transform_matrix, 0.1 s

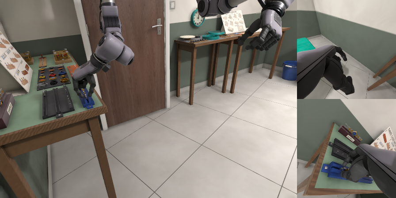R 374 -424 901, -17 -10 -98, -18 -97 13, 6, tips 15 30 124, 22 60 126, 5 43 73, -11 40 65, -27 37 58. L 607 107 1056, -28 -57 -77, -93 35 7, 32, tips 15 -14 109, 24 -79 111, 5 -43 74, -11 -40 66, -27 -38 59. Base. Camera 1064 -370 1197, -85 26 -47, 32 94 -6
right matrix: 0.969 -0.182 -0.165 0.374 -0.200 -0.974 -0.102 -0.424 -0.142 0.132 -0.981 0.901; gripper: 0.006; thumb: 0.015 0.030 0.124; index: 0.022 0.060 0.126; middle: 0.005 0.043 0.073; ring: -0.011 0.040 0.065; little: -0.027 0.037 0.058
left matrix: -0.232 -0.932 -0.278 0.607 -0.740 0.355 -0.571 0.107 0.631 0.074 -0.773 1.056; gripper: 0.032; thumb: 0.015 -0.014 0.109; index: 0.024 -0.079 0.111; middle: 0.005 -0.043 0.074; ring: -0.011 -0.040 0.066; little: -0.027 -0.038 0.059
base: 0.000 0.000 0.000

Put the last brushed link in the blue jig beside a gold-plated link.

right matrix: 0.969 -0.182 -0.165 0.379 -0.200 -0.974 -0.103 -0.423 -0.142 0.132 -0.981 0.901; gripper: 0.005; thumb: 0.015 0.032 0.124; index: 0.021 0.061 0.126; middle: 0.005 0.043 0.074; ring: -0.011 0.040 0.066; little: -0.027 0.037 0.059
left matrix: -0.232 -0.932 -0.279 0.608 -0.740 0.355 -0.571 0.107 0.631 0.074 -0.772 1.056; index: 0.023 -0.079 0.110
